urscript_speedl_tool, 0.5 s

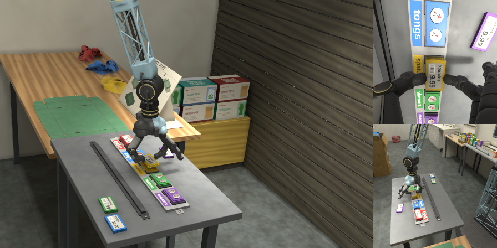R -58 802 1516, 5 100 2, 89 -6 46, 34, tips 0 -30 158, 30 111 168, 0 28 160, -30 111 167. Camera 846, 4 39 92, 100 -10 0

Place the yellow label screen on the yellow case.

speedl(in_tool([-0.004, -0.007, 0.019, 0.00, 0.00, -0.02]), a=5)
rq_move(204)
set_thumb([0.000, 0.000, 0.000])
set_index([0.000, 0.005, -0.003])
set_middle([0.000, 0.002, 0.002])
set_ring([0.000, 0.006, -0.004])
